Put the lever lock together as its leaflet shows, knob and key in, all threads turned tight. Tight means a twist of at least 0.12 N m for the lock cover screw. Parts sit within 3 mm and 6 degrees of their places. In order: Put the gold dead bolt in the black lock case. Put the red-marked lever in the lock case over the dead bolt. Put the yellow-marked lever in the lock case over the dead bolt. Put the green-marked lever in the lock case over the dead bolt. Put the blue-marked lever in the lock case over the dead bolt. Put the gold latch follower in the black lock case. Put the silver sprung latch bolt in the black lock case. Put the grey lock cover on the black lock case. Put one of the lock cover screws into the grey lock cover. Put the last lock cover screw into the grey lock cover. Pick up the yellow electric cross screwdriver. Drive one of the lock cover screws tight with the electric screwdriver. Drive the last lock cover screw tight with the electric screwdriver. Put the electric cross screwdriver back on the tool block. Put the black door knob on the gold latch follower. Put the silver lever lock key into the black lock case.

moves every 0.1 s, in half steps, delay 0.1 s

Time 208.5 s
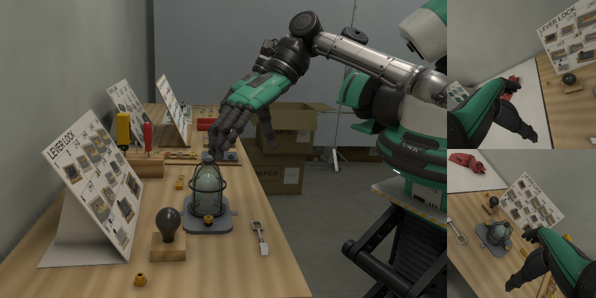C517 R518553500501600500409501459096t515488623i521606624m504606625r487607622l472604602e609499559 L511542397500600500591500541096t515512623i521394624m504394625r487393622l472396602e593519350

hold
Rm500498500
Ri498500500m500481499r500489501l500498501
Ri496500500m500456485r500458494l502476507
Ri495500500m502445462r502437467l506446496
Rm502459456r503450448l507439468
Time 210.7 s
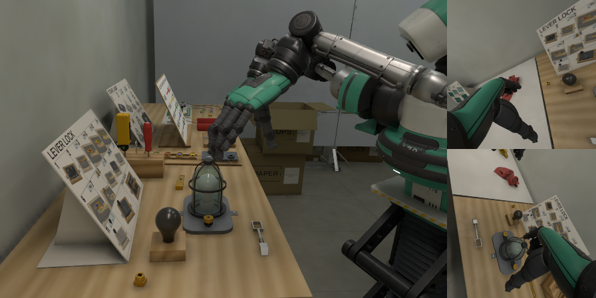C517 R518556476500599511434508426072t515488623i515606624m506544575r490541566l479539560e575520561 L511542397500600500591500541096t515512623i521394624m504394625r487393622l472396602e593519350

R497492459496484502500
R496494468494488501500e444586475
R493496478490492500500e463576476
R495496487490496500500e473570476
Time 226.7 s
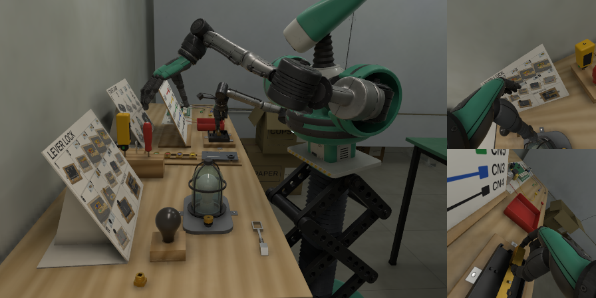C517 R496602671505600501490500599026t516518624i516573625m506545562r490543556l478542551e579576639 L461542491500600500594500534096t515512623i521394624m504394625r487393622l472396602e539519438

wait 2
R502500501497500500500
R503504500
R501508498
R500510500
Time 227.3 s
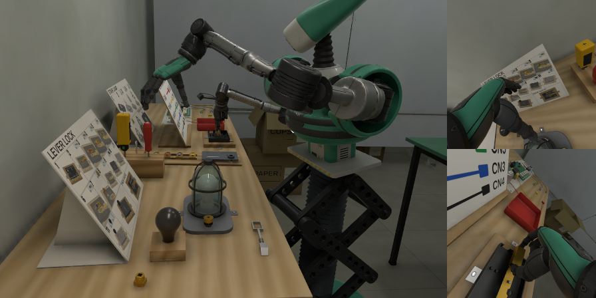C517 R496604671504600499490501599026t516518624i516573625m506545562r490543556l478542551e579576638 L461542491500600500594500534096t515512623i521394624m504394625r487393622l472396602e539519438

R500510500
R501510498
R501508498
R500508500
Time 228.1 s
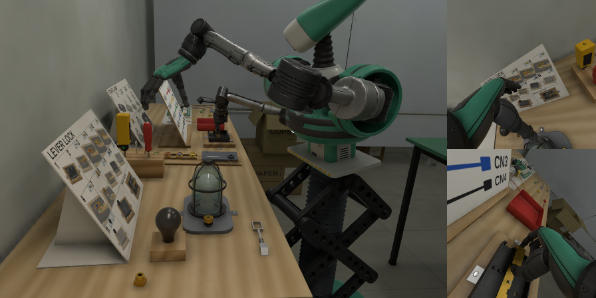C517 R496608672504600500490501599026t516518624i516573625m506545562r490543556l478542551e580577637 L461542491500600500594500534096t515512623i521394624m504394625r487393622l472396602e539519438

hold
Lm500501500
Li498500500m500515500r500508501l500501501
Li496500500m500547485r500538496l502520507
Li495500500m501555465r502563471l505552498
Lm502541453r502553450l507562471
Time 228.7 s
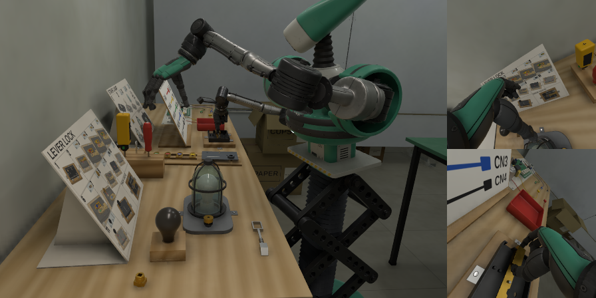C517 R496608672504600499490501599026t516518624i516573625m506545562r490543556l478542551e580577637 L461542491500600500594500534086t515512623i518395624m504428618r487420621l473409608e539519438

Li498500500m502517465r502525452l505540452
Ll502513465
Lr501500492l500500482
Rt503523495 Lm500500498r501500498l501500497
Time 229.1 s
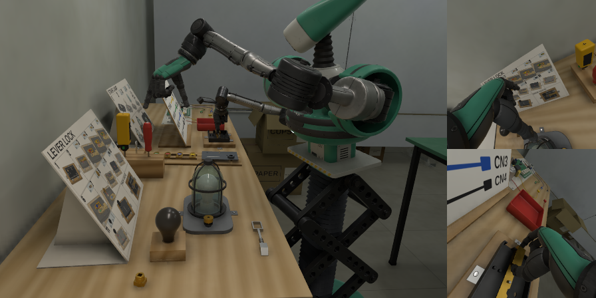C517 R496608672504600499490501599026t516518624i516573625m506545562r490543556l478542551e580577637 L461542491500600500594500534072t515512623i515395624m506457575r490460568l478462563e539519438

Lm500500499r500500498l501500498
L500502503503500500500l500500499
L503504507510498500500r500500499e503498495
L505506513517496497500e507492493
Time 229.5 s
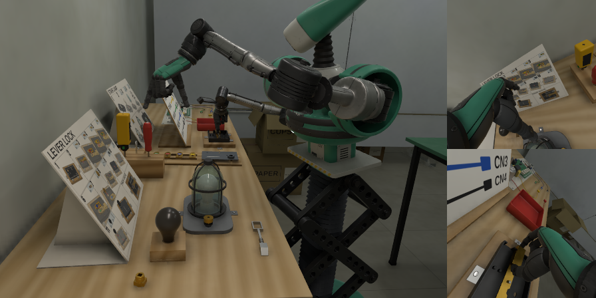C517 R496608672504600499490501599026t516518625i516573625m506545562r490543556l478542551e580577637 L461543492500600503594499535072t515512623i515394624m506456574r490460566l479462561e539520438

L509508519522496496500l500499499e506496492
L511510525531494495500e509496487
L512512531537490492500e512498484
L516504536543488491500e516492482
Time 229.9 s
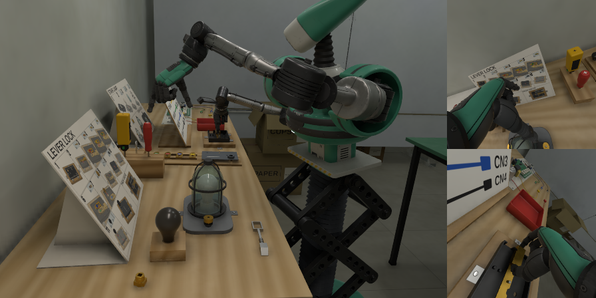C517 R496607671504600499490501599026t516518625i516573625m506545562r490543556l478542551e580577637 L463545498502598521592490537072t515512623i515394624m506456574r490460566l478461560e541519436

L521504540551484487500e517492480
L525498545559478483500e519496477
L526492546565474478500e524494473
L526484543570468471500e528492471
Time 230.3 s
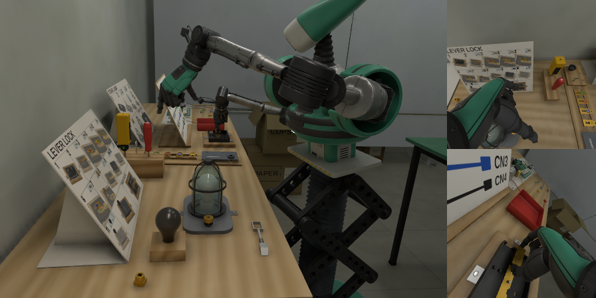C517 R496608671504600499490501599026t516518625i516573625m506545562r490543556l478542551e580577637 L468544510506578562583461541072t515512623i515394624m506456574r490460566l478461560e545517430

L525470540576462466500e528494471
L522460535582458458500e532494469
L514450525587452451500e531496470
L505438511588448445500e534496470
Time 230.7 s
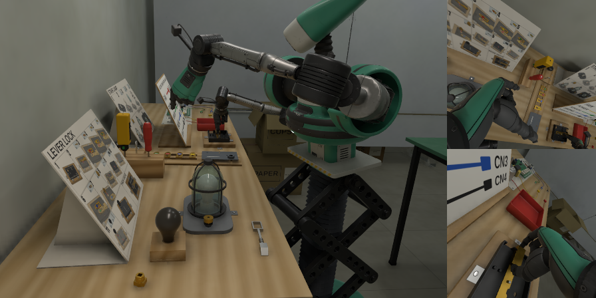C517 R496607671504600499490501599026t516518625i516573625m506545562r490543556l478542551e580577637 L472536518499537593559425530072t515512623i515394624m506456574r490460566l478461560e550516426

L495436497591444437500e538496468
Re499496502 L483432478594440430500e541496470
Re499500502 L474438457599438423500e541500470
Re497502500 L465446436601438420500e544504470
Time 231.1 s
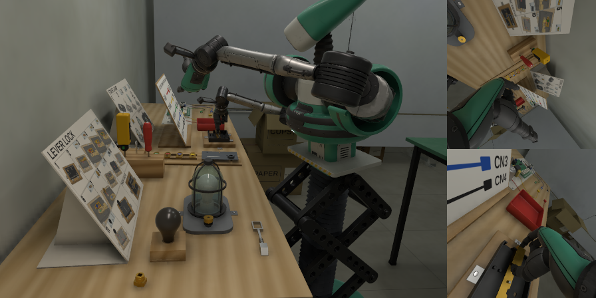C517 R496608672504600499490501599026t516518625i516573625m506545562r490543556l478542551e580577637 L469520516461480590512402483072t515512623i515394624m506456574r490460566l478461560e558514420

Re498502499 L459458417604438417500e544502473
L456474400605438415500e547506472
L459496385606436414500e549506473
L466518375608436415500e546508477
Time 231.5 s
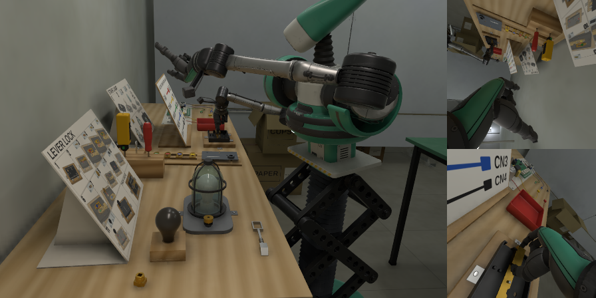C517 R496608671504600499490501599026t516518625i516573625m506545562r490543556l478542551e580577637 L457513492407474527487455412072t515512623i515394624m506456574r490460566l478461560e570515413

L477538373610438419500
L491560375609438420500
L503572382606438424500e543506484
L518584392604436427500e540514485
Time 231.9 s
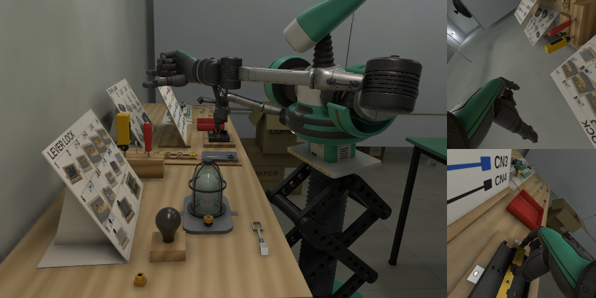C517 R496608671504600499490501599026t516518625i516573625m506545562r490543556l478542551e580577637 L455526463406530482527531409072t515512623i515394624m506456574r490460566l478461560e580516409

L533594403599436431500e539516486
L543596413590436436500e540508489
L556588415567436444500e540504492
L568574416545438451500e545500493
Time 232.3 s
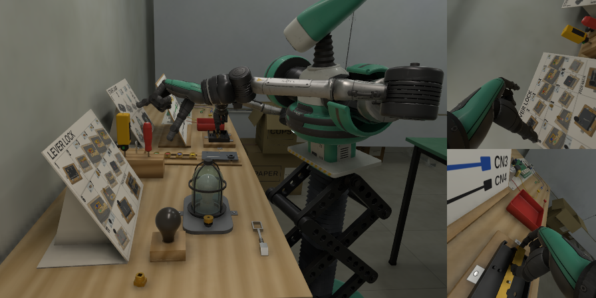C517 R496607671504600499490501599026t516518625i516573625m506545562r490543556l478542551e580577637 L463546446437576483574552458072t515512623i515394624m506456574r490460566l478461560e586518407

L576568424534444456500e542498496
L577560440527450458500e537500497
L577554454525456461500e531506498
L572546468523462465500e528504498
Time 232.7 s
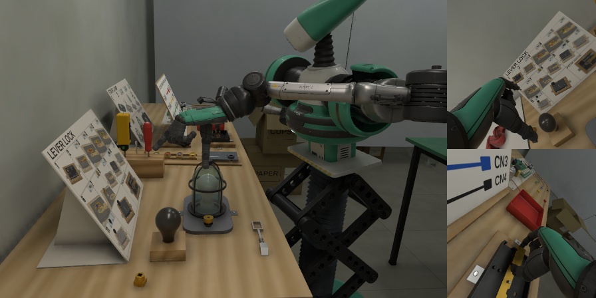C517 R496608671504600499490501599026t516518625i516573625m506545562r490543556l478542551e580577637 L481561432471595487595530504072t515512623i515394624m506456574r490460566l478461560e596519406

L565540478518468468500e523500499
L556532486514474473500
L546524491511480478500
L535516493507486483500
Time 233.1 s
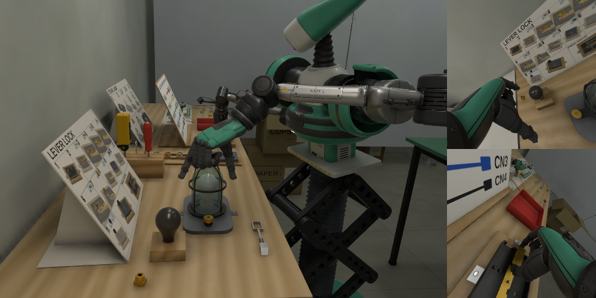C517 R496608671504600499490501599026t516518625i516573625m506545562r490543556l478542551e580577637 L496570428495600498595505531072t515512623i515394624m506456574r490460566l478461560e602521405

L522510496505490489500
L511504498
L503500500
hold
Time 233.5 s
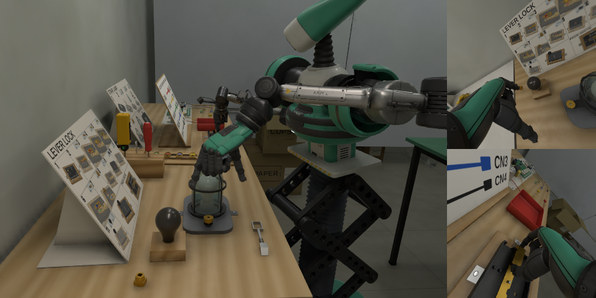C517 R496608671504600499490501599026t516518625i516573625m506545562r490543556l478542551e580577637 L500572427500600500594500535072t515512623i515394624m506456574r490460566l478461560e603522405

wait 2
Rt501513498i500488498 Lt500495501i500504501
Rt500501500i500499500 Lt500490502i500510502
Rt500499500i500501500 Lt500489501i500512501
Rt501499500i501501500 Lt500487500i500513500
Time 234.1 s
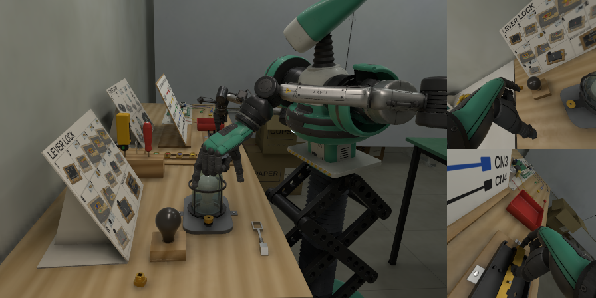C517 R496607671504600500490501599028t516517625i515574626m506545562r490543556l478542551e580577637 L500572427500600500594500535061t515505625i515402625m506456574r490460566l478461560e603521405

Rt501498500i501501500 Lt500490500i500511500
Rt500498500i500502500 Lt500489500i500512500
Rt500496500i500505500m500499504r500499502l500499501 Lt500488500i500513500
Rt499498500i499504500m500498507r500498506l501498505 Lt500489500i500512500
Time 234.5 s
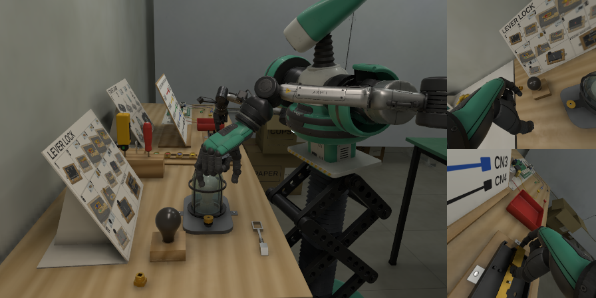C517 R496607671504600499490501599031t516514625i516577626m506545562r490543556l478542551e580577637 L499572427500600500594500535039t515491625i515418626m506456574r490460566l478461560e603521405

Rm500499509r500499504l500499504 Lt500490500i500506500
Rr500497504l501498504 Lt500491500i500505500
Rm500501505r500498504l501498503 Lt500500499i500504499
Rl501499503 Lt501491498i501515497m500500498r500500498l501500498
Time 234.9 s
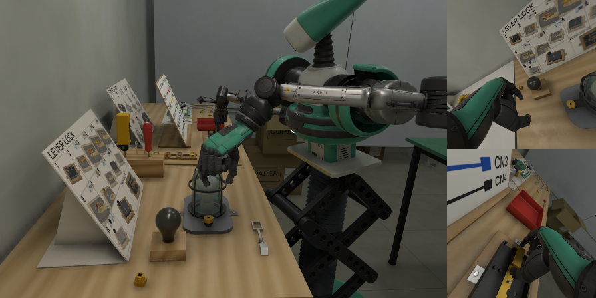C517 R496607671504600499490501599034t516513625i515580626m506543572r490540561l479539556e580577637 L499572427500600500594500535022t515479625i516428625m506456574r490460566l478461560e603521405

Lt500500499i499500500m500500501r499500500l501500500
Rr500500502l500500501 Lt500490499i500507499m500500499r500500499l500500499
Rl500500501 Lt499501501i499494501m500500501r500500501l500500501
Rr500501501l500500501
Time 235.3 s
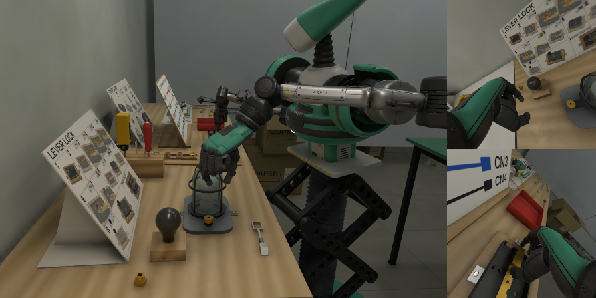C517 R496607671504600499490501599034t516513625i515580626m506544574r490539565l479539558e580577637 L499572427500600500594500535013t515473623i516435624m506457573r490460565l479461559e603521405

R500488497r500501501 L501490496498498499500
R495464489 L505470486497490498500
R487452476500494500500 L507452476497482498500
R480462459500484500500e492488511 L508444471496476495500
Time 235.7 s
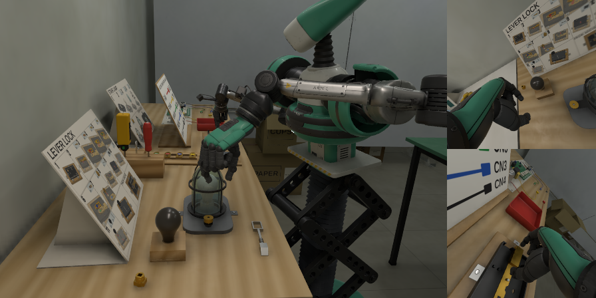C517 R495601669504600500488501599034t516513625i515580626m506544574r490540566l479539559e578577638 L500566424501600499591500541018t515476624i515430625m506457574r490460566l479461560e603520405

R471476440500474500500 L508444471495474494500
R463482422500466500500 L506448475493476495500
R455482409499464502500 L504462481495482497500
R454484403499464502500 L503480490
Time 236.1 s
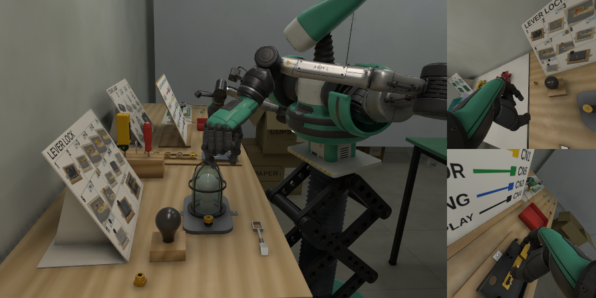C517 R489598656504600501469500595034t516513625i515580626m506544574r490540566l479539559e577575640 L502556419504600496584499555018t515476624i515430625m506457574r490460566l479461560e602517406

R454484403497462500500e464488516
R454484403497462500500e460484518
R454484403497464500500e453486518
R454484403498464503500e445482515
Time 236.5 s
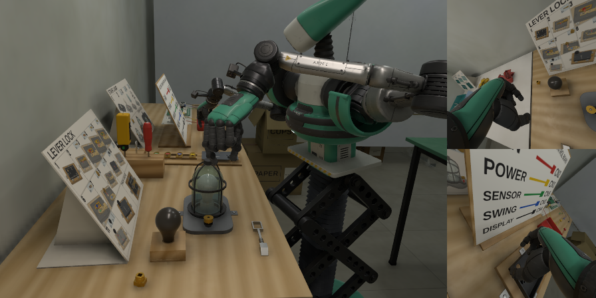C517 R479594635504600501445501583034t516513625i515580626m506544574r490540566l479539559e569573643 L502555419505600495582499557018t515476624i515430625m506457574r490460566l479461560e601516406

R454484403499462502500e440478516
R454484403497462500500e434472514
R457484403497462500500e432466513
R462482402496462502500e433458511
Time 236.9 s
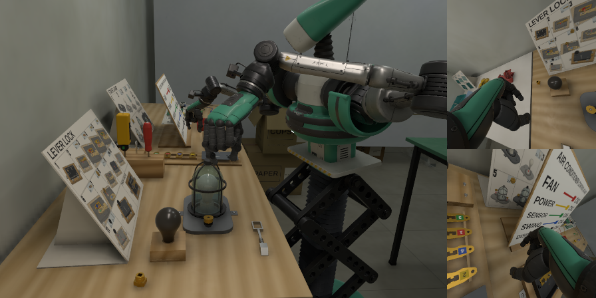C517 R469591611503600502422501563034t516513625i515580626m506544574r490540566l479539559e552566647 L502555419505600495582499557018t515476624i515430625m506457574r490460566l479461560e601516406

R473482400496462502500
R487482395496462502500
R498482393496464502500
R505482390498462503500e434400502
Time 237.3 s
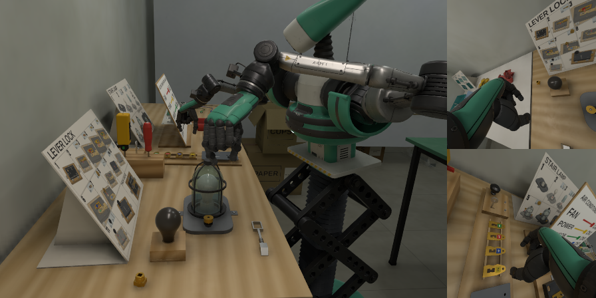C517 R466588589502600502408501539034t515513625i515580626m506544574r490540566l479539559e538554648 L502555419505600495582499557018t515476624i515430625m506457574r490460566l479461560e601516406

R507482397498464503500e434348497
R507482407497468500500e438328480
R507484411497470500500e446352462
R508486403496466499500e450384447
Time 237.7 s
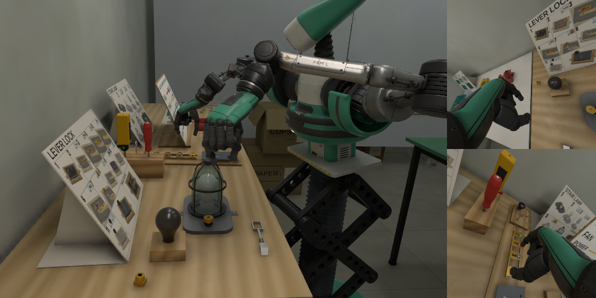C517 R468585572501600502402501518034t515513625i515580626m506544574r490540566l479539559e527528646 L502555419505600495583499556018t515476624i515430625m506457574r490460566l479461560e601516406

R507482397496464499500e450406435
R509482391497464500500
R509482391496462502500
R510482394496464502500
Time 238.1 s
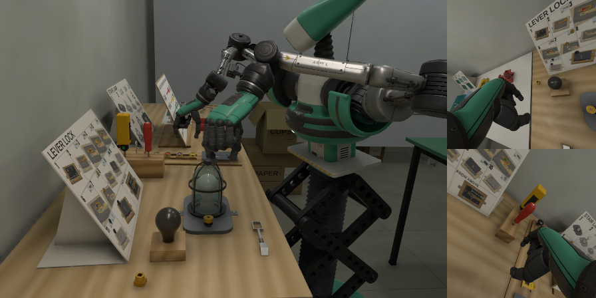C517 R471583550501600502400501493034t515513625i515580626m506544574r490540566l479539559e516505632 L502555419505600495582499557018t515476624i515430625m506457574r490460566l479461560e601516406

R509482398497466500500
R507484411497470500500
R506488430496474499500
R503492458496484499500
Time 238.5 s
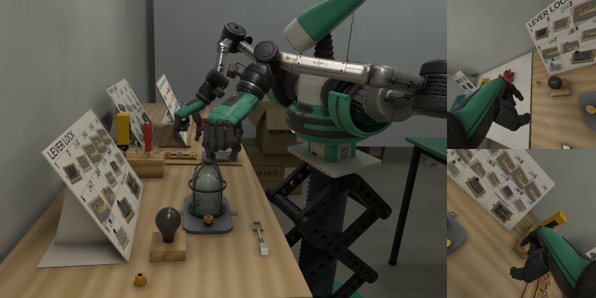C517 R473580530500600502405501470034t515513625i515580626m506544574r490540566l479539559e509497617 L502555419505600495582498557018t515476624i515430625m506457574r490460566l479461560e601516406

R500494483
hold
hold
hold
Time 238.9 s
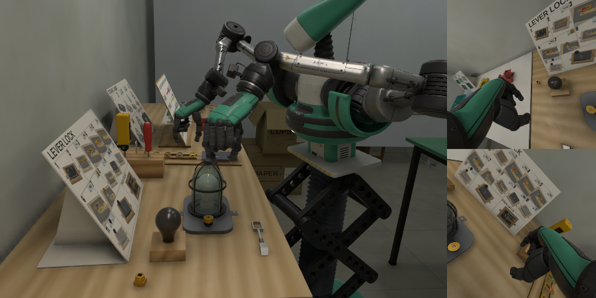C517 R473579527501600500406501465034t515513625i515580626m506544574r490540566l479539559e507496614 L502555419505600495582499557018t515476624i515430625m506457574r490460566l479461560e601516406

B500498495
B499495484
B498492472
B497489461
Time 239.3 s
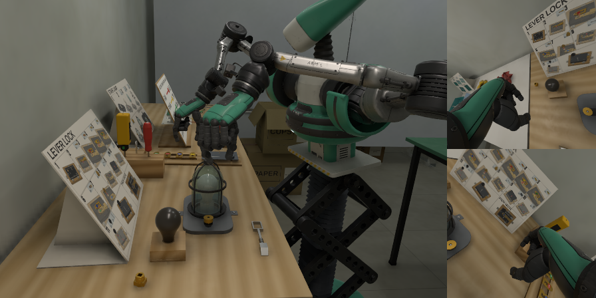C517 R473579531501600500405501468034t515513625i515580626m506544574r490540566l479539559e509496616 L499555422505600496584498554018t515476624i515430625m506457574r490460566l479461560e598516407

B496485451
B495482442
B494480434
B493479427
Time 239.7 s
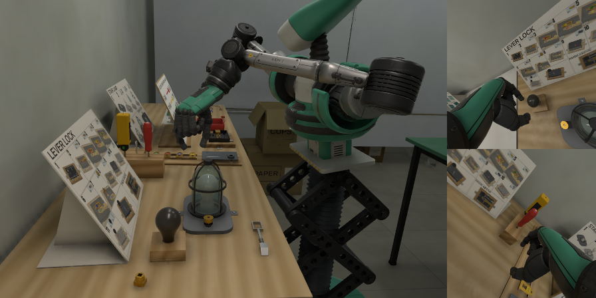C517 R474579561501600500401501486034t515513625i515580626m506544574r490540566l479539559e526496639 L480555449504600495592498538018t515476624i515430625m506457574r490460566l479461560e574516417

B493478423
B493477421
B493477421
B493477422
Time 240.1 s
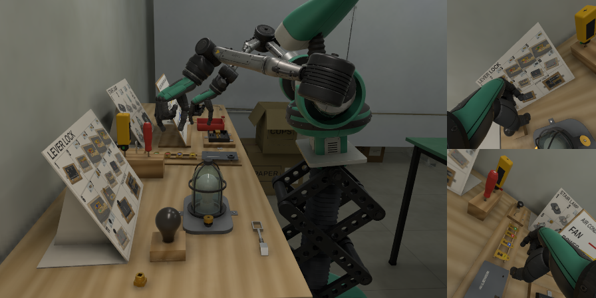C517 R482579593501600500400501506034t515513625i515580626m506544574r490540566l479539559e545496657 L465555483503600494598498519018t515476624i515430625m506457574r490460566l479461560e554516429

B494478426
B494480432
B495483439
R502498497502500501500 B496485448
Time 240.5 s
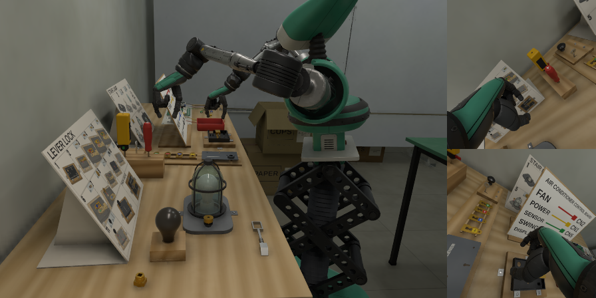C517 R499579628500600499404501529034t515513625i515580626m506544574r490540566l479539559e578496676 L456555524501600493600498495018t515476624i515430625m506457574r490460566l479461560e528516455

B497488458
R498500499 B497491470
B499494482
B500497491
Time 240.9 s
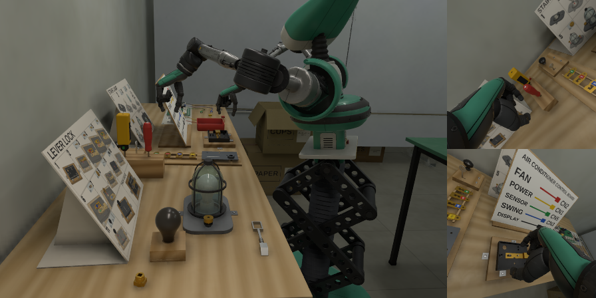C517 R508579641500600500407500538034t515513625i515580626m506544574r490540566l479539559e592496681 L456555541501600493599498486018t515476624i515430625m506457574r490460566l479461560e520516465

B501496486
B502492472
B504487456
B505483444
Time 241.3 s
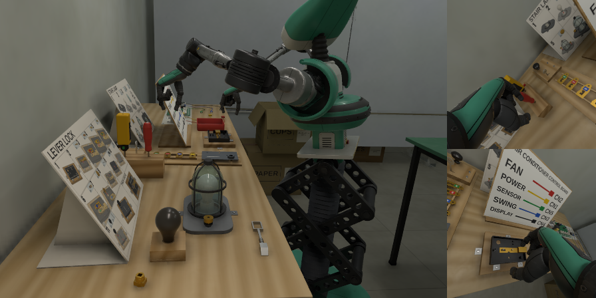C517 R512579647500600501410500543034t515513625i515580626m506544574r490540566l479539559e597496683 L455555551500600494598498480018t515476624i515430625m506457574r490460566l479461560e516516471

B505480436
B505480436
B504483441
B503486452
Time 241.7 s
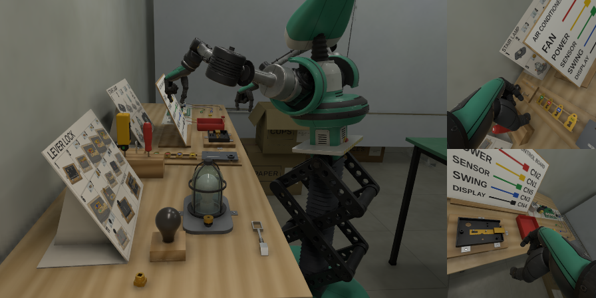C517 R531579672500600500419500559034t515513625i515580626m506544574r490540566l479539559e619496690 L457555588499600493593498462018t515476624i515430625m506457574r490460566l479461560e502516495

B502491467
hold
hold
hold
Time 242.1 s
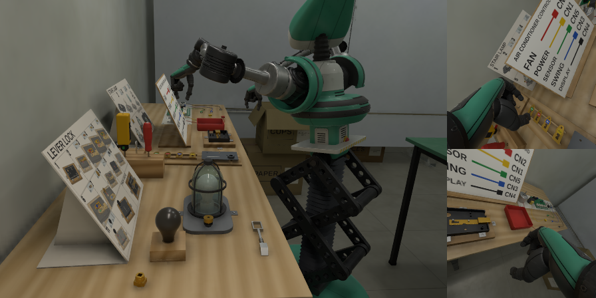C517 R540579680500600500424500565034t515513625i515580626m506544574r490540566l479539559e633496692 L460555602498600493589498455018t515476624i515430625m506457574r490460566l479461560e496516509

L493528490497492500500
L486558485494482501500
L478584479493474503500
L471596475492470504500
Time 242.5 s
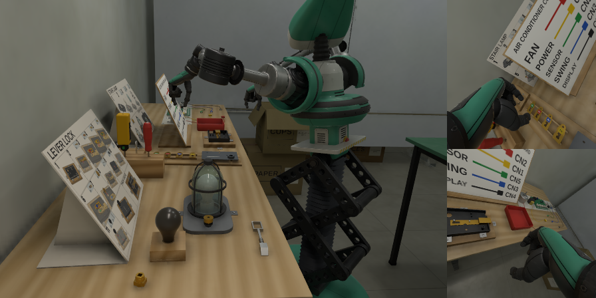C517 R540579679500600500424500565034t515513625i515580626m506544574r490540566l479539559e632496692 L457563599499600491593498463018t515476624i515430625m506457574r490460566l479461560e496517509

L469604471492468504500
L470604469492468504500e483530520
L472602470492468504500e481530523
L474598474492470504500e485522528
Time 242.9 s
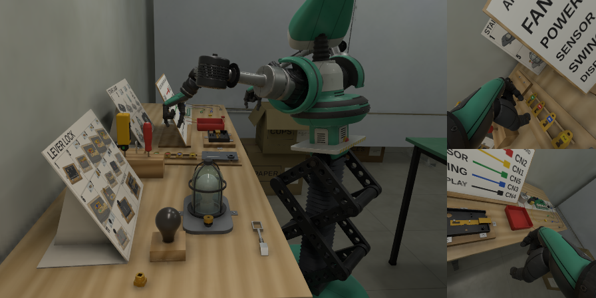C517 R540579679500600500424500565034t515513625i515580626m506544574r490540566l479539559e632496692 L450588592500599484599498489018t515476624i515430625m506457574r490460566l479461560e492524514

L476588478493474503500e484526533
L481580479493478503500e485528531
L488564486496486502500
L493546495
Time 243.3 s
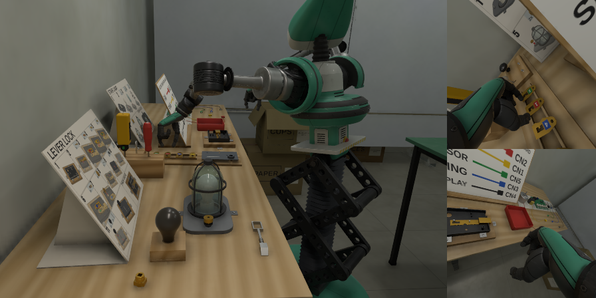C517 R540579679500600500424500565034t515513625i515580626m506544574r490540566l479539559e632496692 L446605588501598479600500505018t515476624i515430625m506457574r490460566l479461560e489528520

L500524497
hold
hold
L500500500
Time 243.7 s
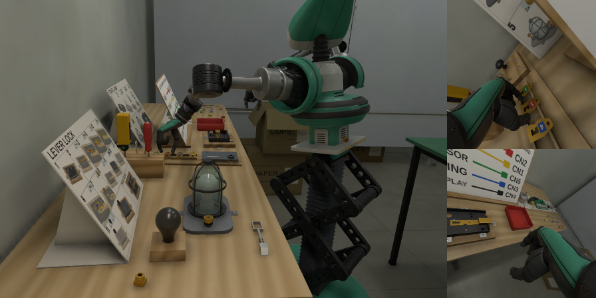C517 R540579679500600500424500565034t515513625i515580626m506544574r490540566l479539559e632496692 L446608587501598480600500505018t515476624i515430625m506457574r490460566l479461560e489529521

hold
L500502503500502500500
L501504506
L501508506500502500500
L501508506500502500500
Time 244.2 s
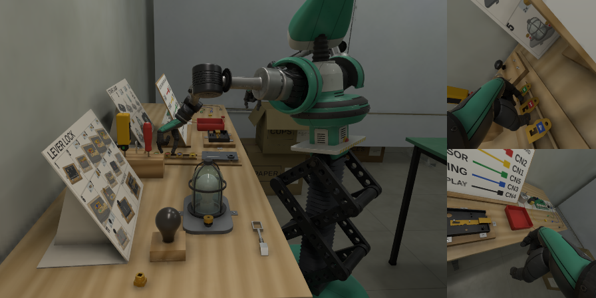C517 R540579679500600500424500565034t515513625i515580626m506544574r490540566l479539559e632496692 L446610588501598480600500504018t515476624i515430625m506457574r490460566l479461560e488530521

L500508503
L500508500
L500510500
L500510500
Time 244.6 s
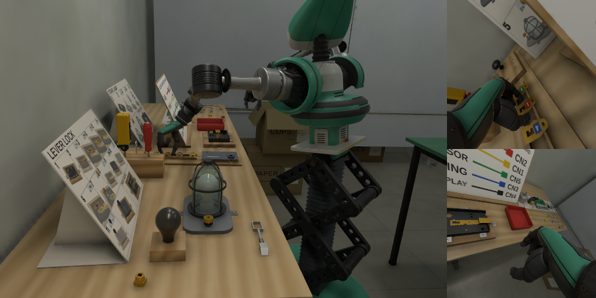C517 R540579679500600500424500565034t515513625i515580626m506544574r490540566l479539559e632496692 L446611589501598480600500504018t515476624i515430625m506457574r490460566l479461560e488530522

L500510500
L501508498
L500500500
hold
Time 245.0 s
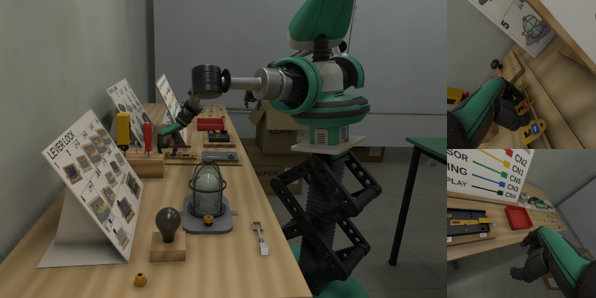C517 R540579679500600500424500565034t515513625i515580626m506544574r490540566l479539559e632496692 L446613589501598480600500504018t514476624i515430625m506457574r490460566l479461560e488531523

L500500500t501501500i500500501
hold
hold
hold
Lt500499500i500503500
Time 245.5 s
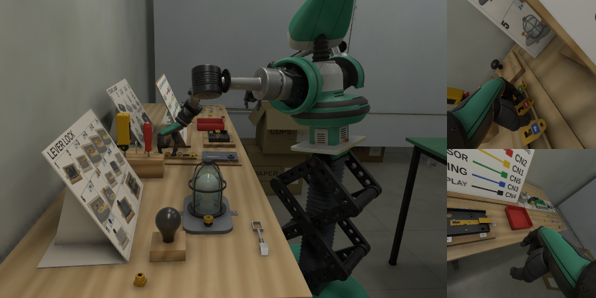C517 R540579679500600500424500565034t515513625i515580626m506544574r490540566l479539559e632496692 L445612589501598480600500504019t515477624i515430626m506457574r490460566l479461560e488531523

Lt500495500i500507500
hold
Lt500496500i501508499
Lt500498500i501506499
Lt500494498i501510497m500500498r500500498l500500498
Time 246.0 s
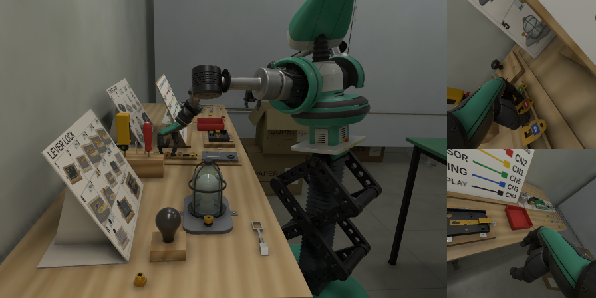C517 R540579679500600500424500565034t515513625i515580626m506544574r490540566l479539559e632496692 L445612589500598480600500504014t515474625i515433626m506457574r490460566l479461560e488531523

L503500500t500493498m500500497r500500497
L505478503t500491498i501510498m500500497l501500497
L509450509500502500500i501508498m500500497r500500497
L512446514500512500500t501492499i501507499m500500497r500500497l501499498
